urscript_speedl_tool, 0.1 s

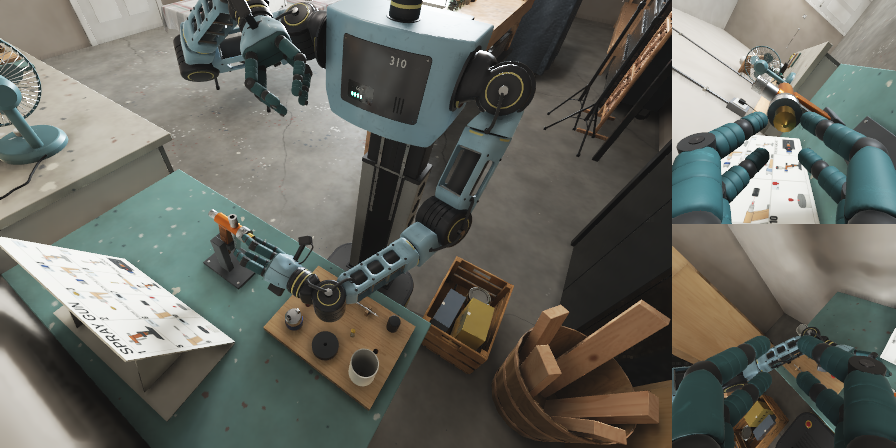R -68 258 497, 41 52 -75, -89 40 -20, 22, tips 19 -19 131, 19 19 131, -19 19 131, -19 -19 131. L -170 570 421, -82 0 57, 33 81 48, 27, tips 19 21 131, 19 -22 131, -19 -21 131, -19 21 131. Base. Camera 1559, 3 75 66, 100 -4 0

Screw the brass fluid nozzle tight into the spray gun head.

speedl(in_tool([0.000, 0.000, 0.000, 0.00, 0.00, 0.00]), a=5) # right
rq_move(206) # right
set_thumb([0.000, 0.000, 0.000]) # right
set_index([0.000, 0.000, 0.000]) # right
set_middle([0.000, 0.000, 0.000]) # right
set_ring([0.000, 0.000, 0.000]) # right
speedl(in_tool([-0.005, 0.005, 0.006, 0.00, 0.01, -0.07]), a=5) # left
rq_move(194) # left
set_thumb([0.000, 0.000, 0.000]) # left
set_index([0.000, 0.000, 0.000]) # left
set_middle([0.000, 0.000, 0.000]) # left
set_ring([0.000, 0.000, 0.000]) # left
set_base([0.000, 0.000, 0.00])
